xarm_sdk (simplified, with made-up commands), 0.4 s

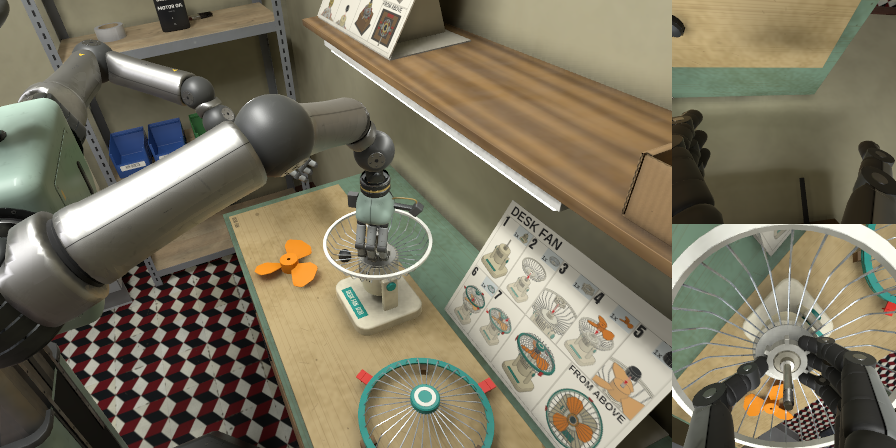R 624 7 190, -1 1 -100, -64 -77 0, 40, tips 0 -26 144, 23 25 145, 0 32 146, -23 24 145. L 572 377 255, 76 11 -64, -3 99 13, 126, tips 0 92 134, 23 -91 135, 0 -90 136, -23 -90 136. Base. Camera 310 -695 850, 24 75 -61, 92 -37 -10
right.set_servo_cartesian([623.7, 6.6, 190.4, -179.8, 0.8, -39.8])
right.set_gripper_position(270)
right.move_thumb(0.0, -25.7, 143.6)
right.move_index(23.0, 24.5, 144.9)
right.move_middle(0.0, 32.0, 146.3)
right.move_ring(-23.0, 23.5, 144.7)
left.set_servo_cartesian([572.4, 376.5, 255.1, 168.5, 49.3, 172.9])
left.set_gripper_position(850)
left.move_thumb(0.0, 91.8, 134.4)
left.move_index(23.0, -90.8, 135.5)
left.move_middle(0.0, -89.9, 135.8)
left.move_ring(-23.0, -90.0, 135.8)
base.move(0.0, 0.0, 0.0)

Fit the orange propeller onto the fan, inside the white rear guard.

right.set_servo_cartesian([625.0, 4.3, 191.0, -180.1, 0.8, -69.2])
right.set_gripper_position(161)
right.move_thumb(0.0, 4.3, 130.6)
right.move_index(23.0, 10.5, 141.9)
right.move_middle(0.0, 4.5, 139.3)
right.move_ring(-23.0, 12.1, 142.6)
left.set_servo_cartesian([572.1, 376.6, 255.3, 168.5, 49.4, 172.9])
left.move_thumb(0.0, 92.2, 134.2)
left.move_index(23.0, -90.6, 135.3)
left.move_middle(0.0, -90.2, 135.6)
left.move_ring(-23.0, -90.9, 135.1)
